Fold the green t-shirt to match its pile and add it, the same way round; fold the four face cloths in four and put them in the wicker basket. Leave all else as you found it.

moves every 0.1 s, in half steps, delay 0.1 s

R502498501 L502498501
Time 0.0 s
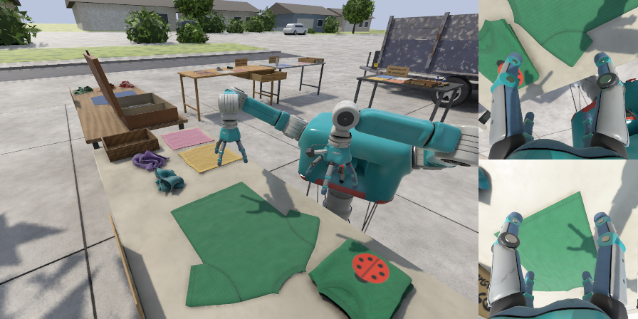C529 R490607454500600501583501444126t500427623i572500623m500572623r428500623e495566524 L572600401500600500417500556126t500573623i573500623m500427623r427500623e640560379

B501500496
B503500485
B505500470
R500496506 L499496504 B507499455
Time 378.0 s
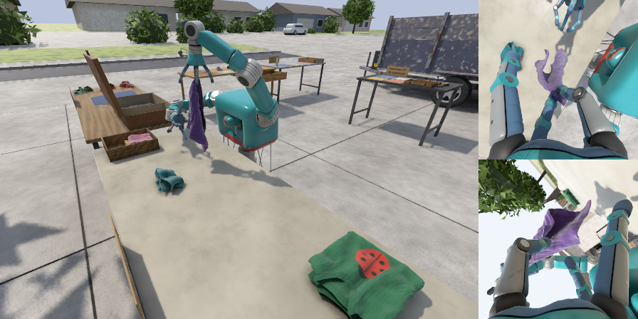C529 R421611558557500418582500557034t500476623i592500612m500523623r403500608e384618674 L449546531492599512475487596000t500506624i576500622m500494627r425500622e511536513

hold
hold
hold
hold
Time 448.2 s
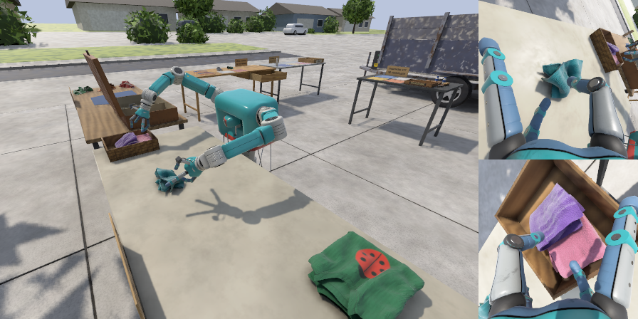C529 R341627583459587472571550549059t500463623i596500609m500536624r408500612e392560662 L436626453424555533449417522040t500527623i595500610m500473623r404500608e537586476

R478526489494500510500
R481526492494500510500
R487518494494500508500e499504489
R493512496e501502490
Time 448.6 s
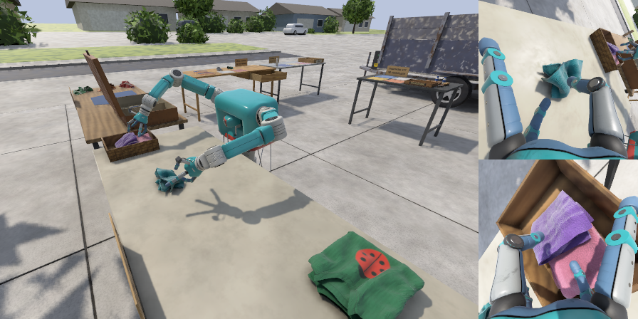C529 R336633581453582468567557547059t500463623i596500609m500536623r408500612e391563660 L436626453424555533449417522040t500527623i595500610m500473623r404500608e537586476

R498502499499500502500e498504496
R502500501
hold
hold
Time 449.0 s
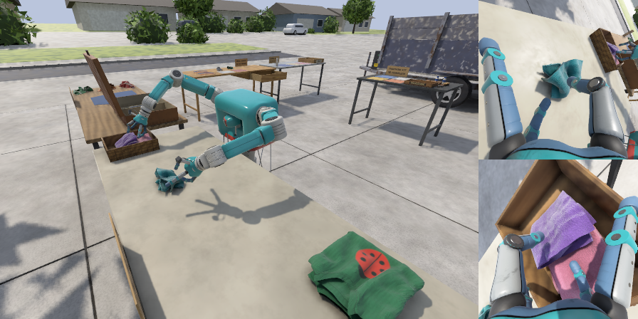C529 R335635580452581467567559546059t500463623i596500609m500536623r408500612e391564659 L436626453424555533449417522040t500527623i595500610m500473623r404500608e537586476

R502498501497500503500
R503500503496500507500
R505502504494500510500
R507502501491500514500e498502512
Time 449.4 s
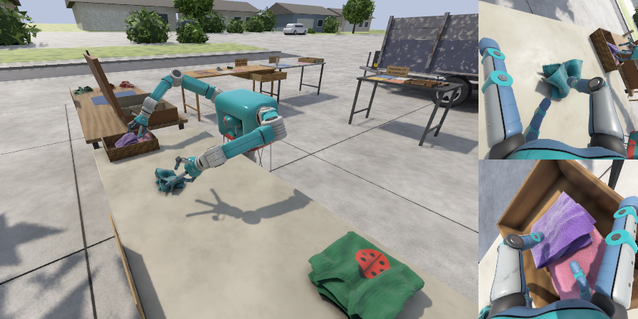C529 R335635581449579465564562545059t500463623i596500609m500536623r408500612e391563659 L436626453424555533449417522040t500527623i595500610m500473623r404500608e537586476

R504502501491500514500
R498500499492500509500
R490498494495500506500
R486498488
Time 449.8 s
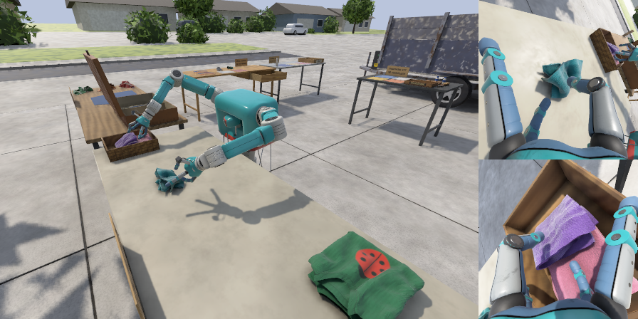C529 R335636580443572461559569541059t500463623i596500609m500536623r408500612e390564661 L436626453424555533449417522040t500527623i595500610m500473623r404500608e537586476

R483498486499500502500
R482498487499500502500
R482498487
R483498489
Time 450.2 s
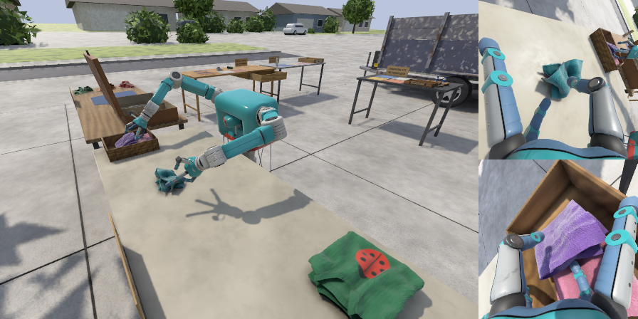C529 R331636577442571460558571541059t500463623i596500609m500536623r408500612e390566658 L436626453424555533449417522040t500527623i595500610m500473623r404500608e537586476

R488498490
R490498494
hold
hold
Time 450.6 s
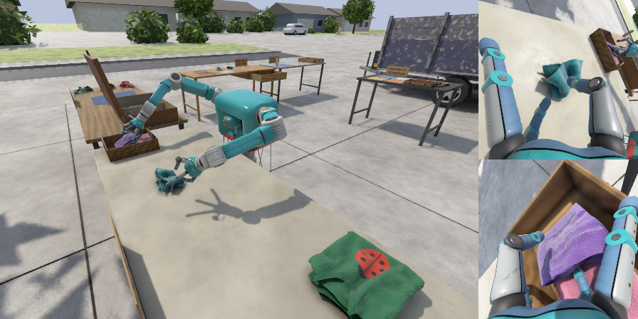C529 R328637575442571460558571540060t500463623i596500609m500536623r408500612e389568655 L436626453424555533449417522040t500527623i595500610m500473623r404500608e537586476

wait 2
Rt500505500m500495500
Rt500506500m500494500
Rt500506500
Rt500506500m500494500
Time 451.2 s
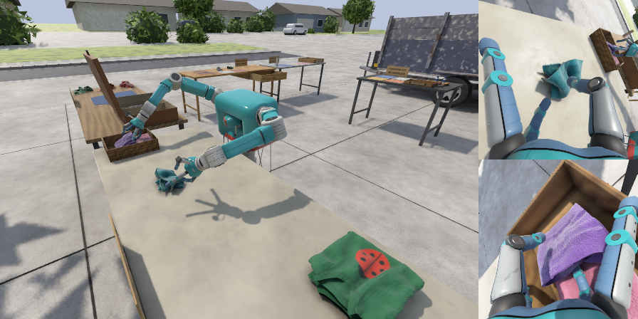C529 R328637575442571460558571540053t500467624i596500609m500533624r408500612e389568655 L436626453424555533449417522040t500527623i595500610m500473623r404500608e537586476

Rt500506500m500494500
Rt500506500m500494500
Rt500506500m500494500
Rt500506500m500494500
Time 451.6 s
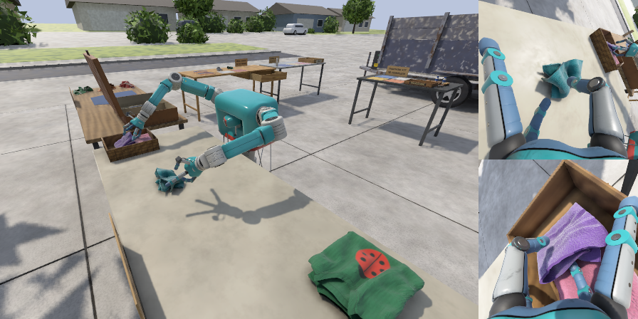C529 R328637575442571460558571540040t500474623i596500609m500527624r408500612e389568655 L436626453424555533449417522040t500527623i595500610m500473623r404500608e537586476

Rt500506500m500494500
Rt500506500m500494500
Rt500506500m500494500
Rt500506499m500494499
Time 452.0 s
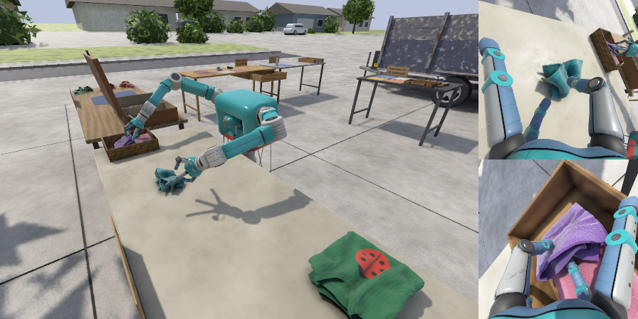C529 R328637575442571460558571540026t500482624i596500609m500521624r408500612e389568655 L436626453424555533449417522040t500527623i595500610m500473623r404500608e537586476

Rt500506499m500493499
Rt500505500m500494500
Rt500504500m500495500
Rt500505500m500494500
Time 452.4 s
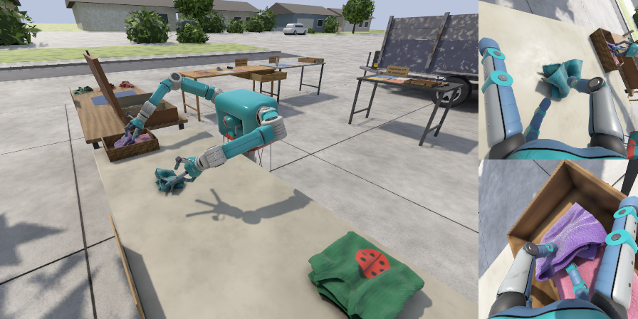C529 R328637575442571460558571540013t500488623i596500609m500514623r408500612e389568655 L436626453424555533449417522040t500527623i595500610m500473623r404500608e537586476

Rt500505500m500493499
Rt500506500m500493499
Rt500507499m500492499
Rt500508498m500495498
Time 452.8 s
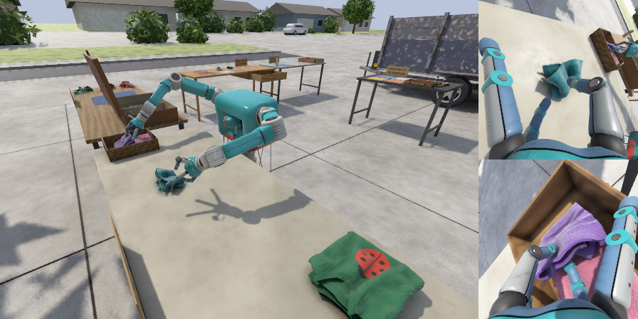C529 R328637575442571460558571540008t500491625i596500609m500512625r408500612e389568655 L436626453424555533449417522040t500527623i595500610m500473623r404500608e537586476

Rt500510495m500486493r497500497
Rt500517490i497500503m500476486r499500499
Rt500521486i494500505m500470480r502500502
Ri494500505r504500503
R503496503i494500504r504500503
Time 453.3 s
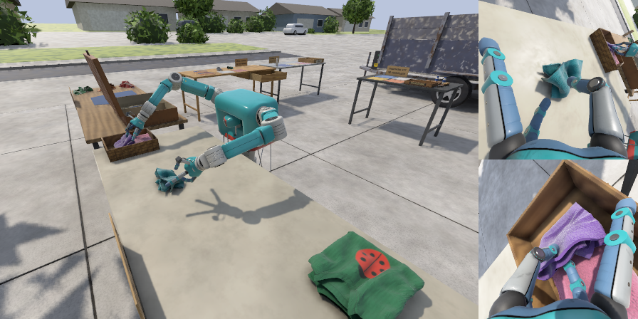C529 R328637575442571460558571540004t500493625i593500612m500511625r410500614e389568655 L436626453424555533449417522040t500527623i595500610m500473623r404500608e537586476

Ri495500504r504500503
Ri494500504r504500503
R503496503i494500504
Rr502500501
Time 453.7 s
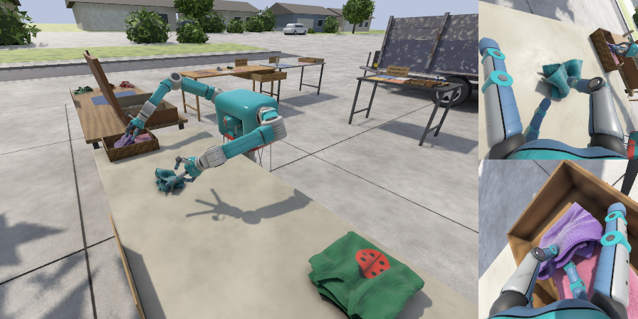C529 R328637575442571460558571541004t500493625i586500616m500511625r414500617e389568655 L436626453424555533449417522040t500527623i595500610m500473623r404500608e537586476

Ri495500503
R503498503i496500502
hold
R502496504i497500501
